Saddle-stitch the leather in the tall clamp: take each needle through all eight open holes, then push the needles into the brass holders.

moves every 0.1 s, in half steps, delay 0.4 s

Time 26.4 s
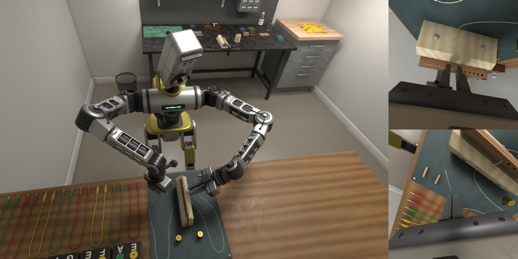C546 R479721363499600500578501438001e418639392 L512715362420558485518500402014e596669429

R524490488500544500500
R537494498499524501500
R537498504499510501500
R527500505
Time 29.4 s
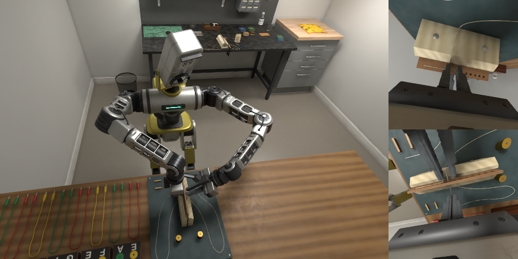C546 R497716359499600500519500402001e436640390 L510716362420558485518499402014e595670428

hold
hold
L499500499
hold
hold
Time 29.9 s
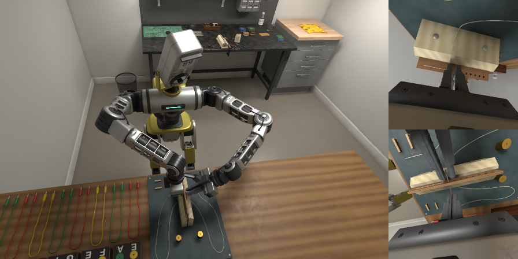C546 R497716359499600500519500402001e436640390 L510716362420558485518500402001e595670428

hold
R500500500501500499510
hold
R500500500500500500500 L500500500
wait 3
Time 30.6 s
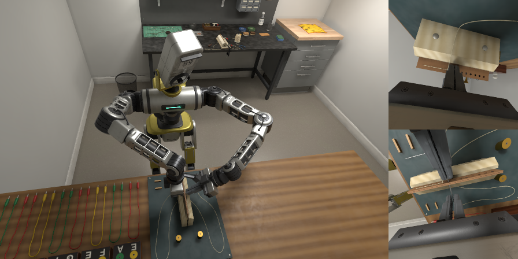C546 R497716359500600500518500402011e436640390 L510716362420558485518500402001e595670428

R501500499500500497500 L501500501
R503500500502500493500 L504500502
R504500502503500486500 L507500502
R504500502504500477500e462504497 L508500500
R507500502505500468500 L510500502
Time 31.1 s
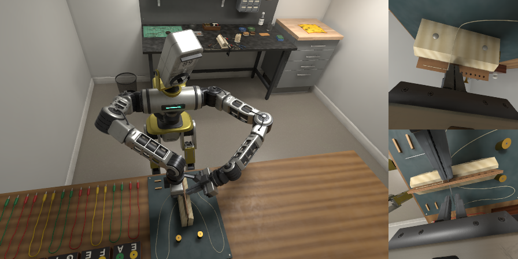C546 R497716359500600500518500402011e436640390 L510716362420558485518499402001e595670428

R510500502508500459500 L511500503
R511502503510500452500 L511500503
R513500502510500449500 L510500502
R514500503510500452500 L510500502
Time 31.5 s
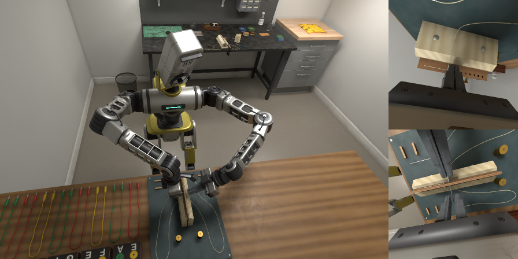C546 R498716359513599502518500402011e431641390 L512716362420558485518499402001e595670429

R514500503510500452500 L513500502
R513498502508500456500 L513500502
R510500502507500463500 L510500502
R507500502505500473500 L510500502
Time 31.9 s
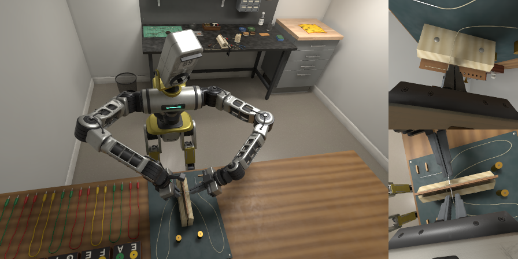C546 R501716360547588509519500402011e415649388 L514716362420558485518499402001e597670430

R506500500503500483500 L508502503
R503498500502500490500 L504500502
L503500500
R500500500
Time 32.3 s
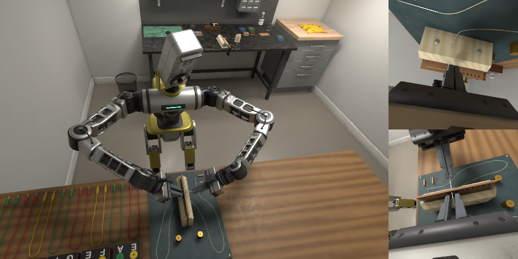C546 R503716360573567514518500402011e402665389 L517716363420558485518499402001e598670432

hold
hold
hold
R500500500500500500489
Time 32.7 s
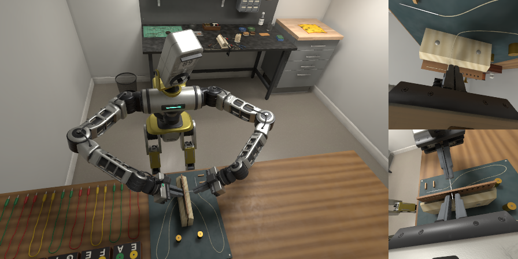C546 R504716360575564514518500402011e401667389 L518716363420558485518499402001e598670432

hold
hold
hold
hold
hold
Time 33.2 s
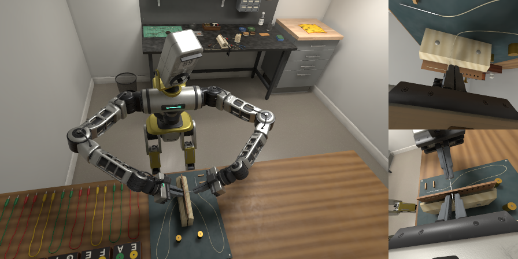C546 R504716360575564514518500402001e401667389 L518716363420558485518499402001e598670432

L499500501500500500510
hold
hold
hold
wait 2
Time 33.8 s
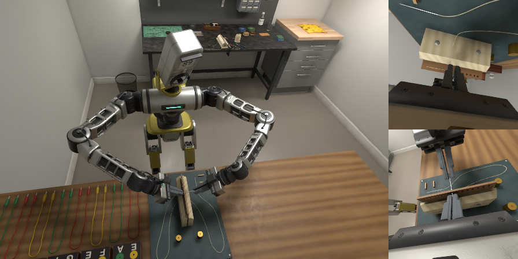C546 R504716360575564514518500402001e401667389 L517716363420558485518500402010e598670432

L500500500501500499500
L499500499502500493500
L496500498502500484500
L493500498505500476500
L490502498508500465500
L489502497509500454500
L487500498509500448500
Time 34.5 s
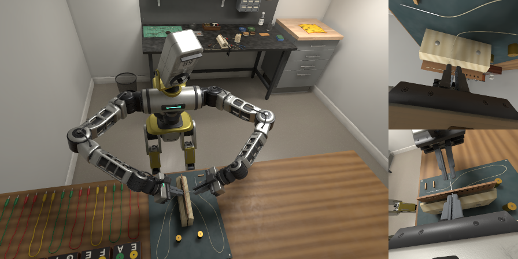C546 R504716360575564514518500402001e401667389 L517716363422561485518500402010e598669432

L487500498510500447500
L489500497510500447500
L486500497510500449500
L486498497509500454500
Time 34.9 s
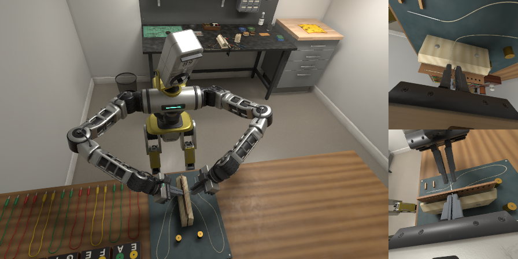C546 R504716360575564514518500402001e401667389 L515716363443581489518500402010e590657426

L489498497507500461500
L492500500505500470500
L494500500503500480500
L497500500502500490500
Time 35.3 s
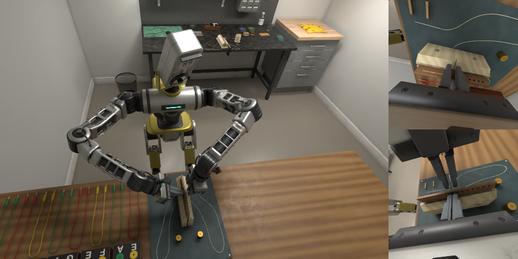C546 R504716360575564514518500402001e401667389 L512716362483598497518500402010e566642417

hold
L499500499500500500500
hold
L497502500500500500500
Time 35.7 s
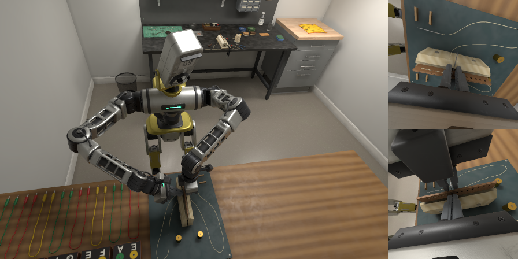C546 R504716360575564514518500402001e401667389 L511716362499600500518500402011e557640414

L499500501500500500489
L500500500
hold
hold
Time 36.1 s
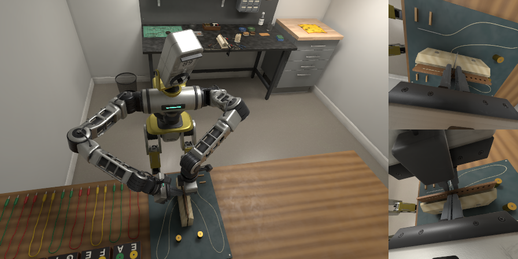C546 R504716360575564514518500402001e401667389 L511716362500600500518500402011e556640414

hold
hold
R500500500500500500513
Re499492501
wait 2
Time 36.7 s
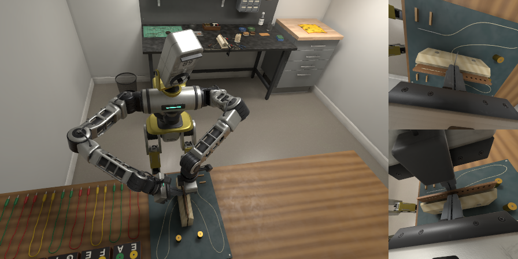C546 R504716360575564514518500402001e401667389 L511716362500600500518500402001e556640414

R500502500
hold
L506500500
L517502503
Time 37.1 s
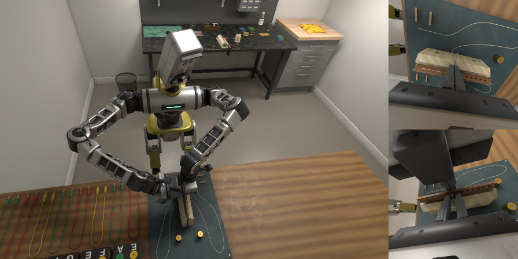C546 R504716360575564514518500402014e402666389 L511716362500600500518500402001e556640414

R500498500 L537502507
R497496500 L553500510
R492492500 L570500516500502500500
R487488498 L584500522500504500500
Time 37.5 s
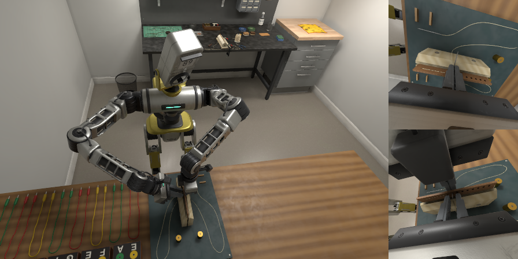C546 R504716360575564514518500402014e402666389 L511716362500600500518500402001e556640414

R486484497503502500500 L598498531500508500500
R487484498507506502500 L609500540500512500500e592508554
R490486498513512502500 L616500545501514499500e601528561
R494490497520518503500 L618500543501514499500e596534567
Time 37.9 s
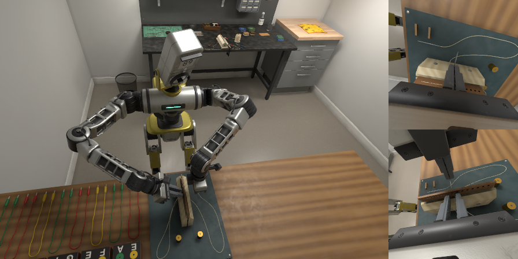C546 R503715360575564514518500402014e401666389 L522716364500600500518500402001e565638418

R494490497525522506500 L618500543500516500500e587536572
R494490497530524505500 L616500545500516500500e578538577
R497490497531526507500 L617500546501514499500
R496490498531526507500 L618500543501514499500e556542577
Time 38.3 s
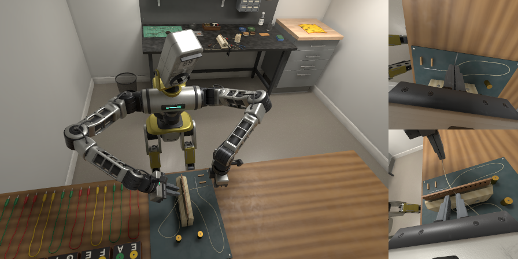C546 R500712360576564514514506401014e399665391 L546716372500600500510500400001e585640429

R496490498530526505500 L618500543501514499500e547546574
R496490498531526507500 L617502546501514499500e537538575
R496490498531526507500 L617500546500514500500e528530570
R496490498531526507500 L618500543500514500500e521528563
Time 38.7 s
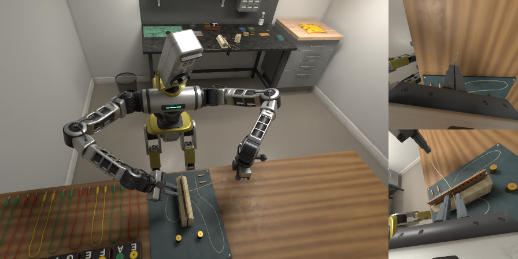C546 R499710359575564514495527404014e399661391 L572716382500600500498500400001e603648446

R496490498530526505500 L618500543501516499500e514524553
R496490496530526505500 L618500543500516497500
R494490497532526505500 L616500545500514500500
R496490498531526507500 L618498543500514500500
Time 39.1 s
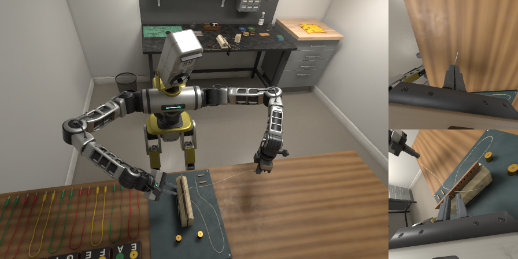C546 R498707359575564514475548416014e399658392 L598716392499600500487500401001e611657463

R496490498531526507500e504478504 L618500543500516497500
R497490497531526507500e505474506 L616500545500516497500
R497490497530526505500e504482504 L616500545501516499500
R496490498530526505500 L613500542500514500500
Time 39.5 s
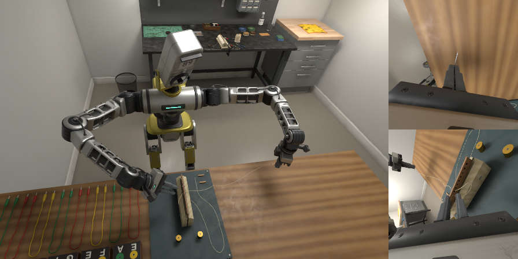C546 R497705358576564514457564437014e399655392 L624716402499600500476500403001e614663473

R494490497527522505500 L599500536499512499500
R496494498521518505500 L580500527500510497500
R499496499517514503500 L557498517
R500496500510508502500 L539498510
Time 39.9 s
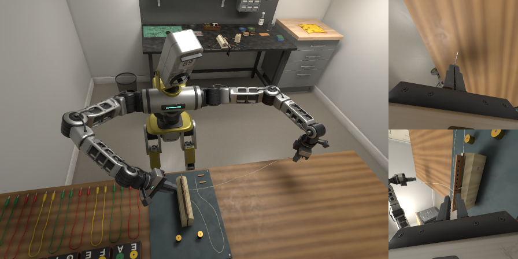C546 R496703358575564514444574463014e400650393 L650716412499600500465500406001e614664474

R499498499504504502500 L524500505
hold
R500500500
R501500501500500500500
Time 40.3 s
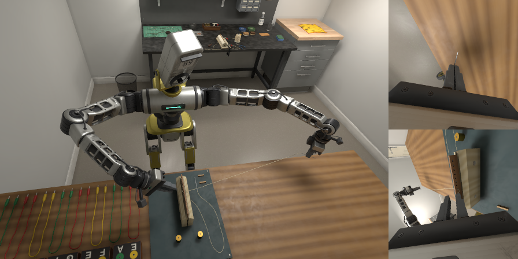C546 R496701357575564514438577485014e400648394 L668716419499600500459500409001e613663465

hold
R500500500503502500500 L496500498500504500500
R500502500506504500500 L486500494500510500500
R501504499511510500500 L467500485500518500500
R503508500520518503500 L441500476500530497500
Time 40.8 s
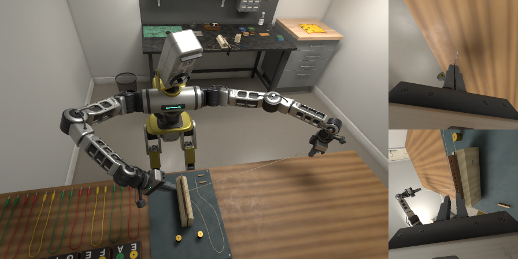C546 R495701357575564514437577488014e400648394 L671716419499600500459500409001e612664461

R503510500528522504500 L416498463499544499500
R504512499534526504500 L397498457500554500500
R504514499537530504500 L384500453501560501500
R504512499537532504500e502506496 L381500450500562503500
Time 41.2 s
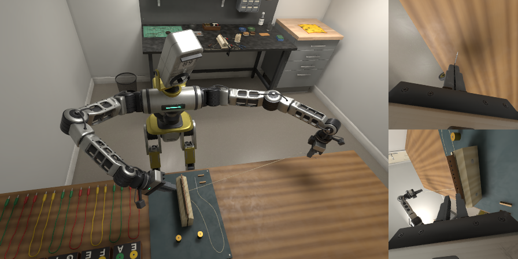C546 R496701357576564514436577494014e400648394 L667716418499600500452500412001e613663465

R503512500538530505500e502508496 L378498450499562501500
R504514499538530505500e502510496 L378498450500564500500
R504514499538530505500e502510496 L378500450501564501500
R504514499539530504500 L378500450500562503500
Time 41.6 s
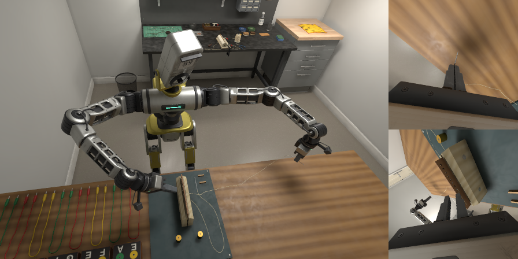C546 R497704357577562514437571530014e402648393 L642716408500600500419501442001e614664474

R504514499539530504500 L380500451500562503500
R504514499538530505500e502510496 L381500450499562501500e482474440
R504512499538530505500 L380500448499562501500e477470434
R503514500539528504500 L380498451500562500500
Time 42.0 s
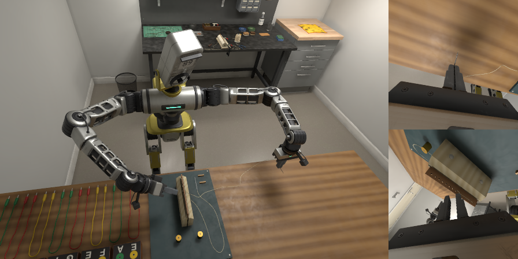C546 R497707357578561514444558559014e402649393 L619716398501600500402501480001e614662470

R504514499538528505500e502510496 L380498451501562501500
R504514499538528505500 L381500450500562503500
R506512500532524502500 L381500450499562501500
R511512503524516502500 L381500452500562500500
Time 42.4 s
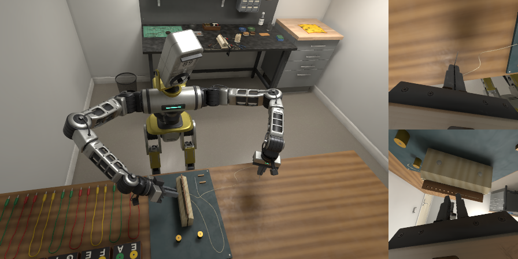C546 R498710357579560514459534585014e403651392 L593716387500600500404500528001e610657457

R517512503514510503500 L381498450500562500500e433490420
R518512502 L381498450499562501500e426494424
R517510503501502499500 L385500454499556501500e424502431
R514506503501500499500 L397502460499548501500e425504441
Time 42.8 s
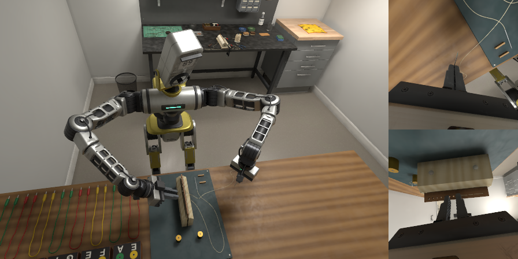C546 R499713356580558515477507597014e404653391 L566715377500600500428500569001e600654439

R508504500 L410500469499532501500
L426502479500514500500
R501500501 L444502487500504500500
L459502492
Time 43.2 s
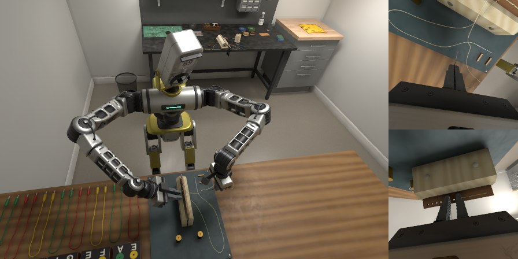C546 R503715357581557515482500598014e408654389 L537715365500600500471500596001e580653419

L476502495
L490502498
hold
hold
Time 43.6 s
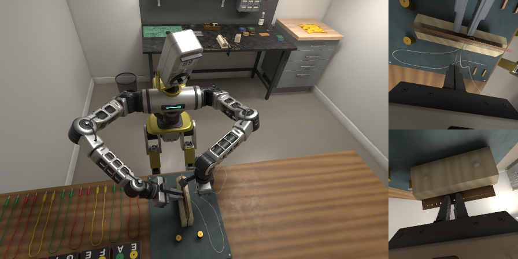C546 R504716357581557515482500598014e408654389 L523716361500600500482500598001e571654414

hold
hold
hold
R499500499 L497500500
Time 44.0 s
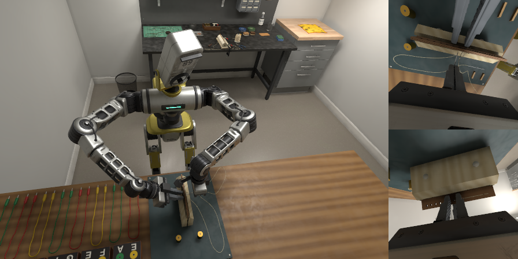C546 R504716357580557515482500598014e408654389 L520716360500600500481500598001e568654413

L493500498499502501500
L490500498
L490500498
L490500498
L490500498
L490500498
L490500498
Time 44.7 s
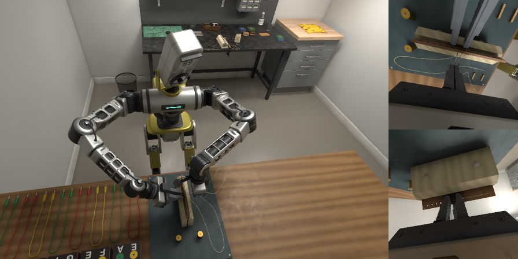C546 R504716357580557515482500598014e408654389 L518716360499600499482500598001e568654413

L490500498
L490500498
L490500498
L490500498
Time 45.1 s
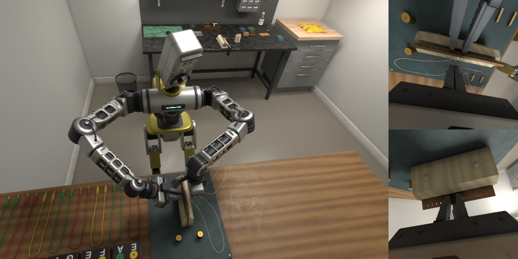C546 R504716357580557515482500598014e408654389 L516716360499600500482500598001e566654412

L490500498
L492500497
L492500497
L493500498
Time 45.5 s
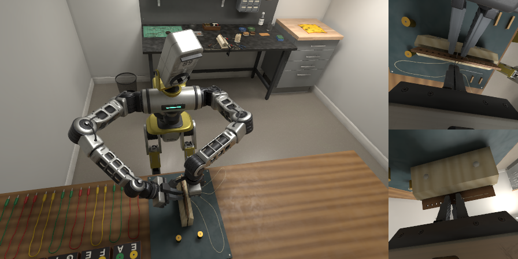C546 R504716357580557515482500598014e408654389 L514716359499600500482500598001e564654411

hold
L497500500
hold
L500500500
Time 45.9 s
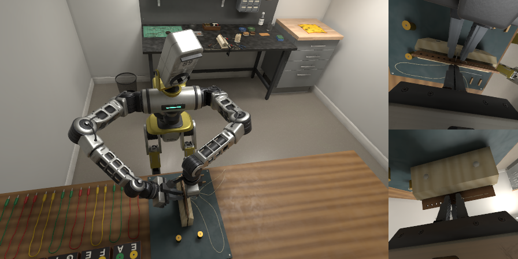C546 R504716357580557515482500598014e408654389 L512716359499600500482500598001e563654410

hold
hold
hold
hold
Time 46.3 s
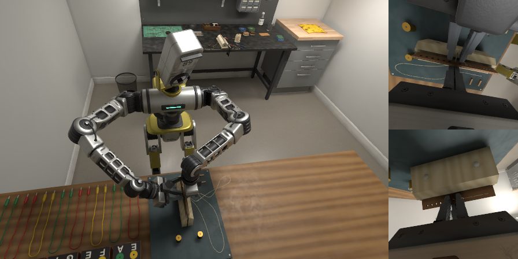C546 R504716357580557515482500598014e408654389 L511716359499600499482500598001e562655410

R500498500500500500486
hold
R500500500
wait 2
L500500500501500501500
hold
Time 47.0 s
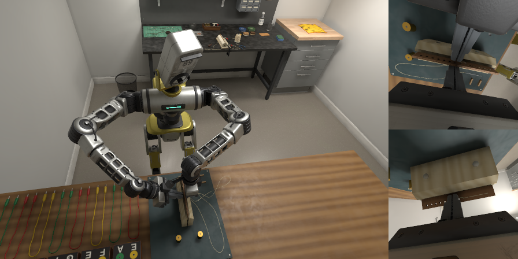C546 R504716357580557515482500598001e408654389 L511716359499600499482500598001e562655410

hold
L500498500500500500510
hold
hold
L500500500
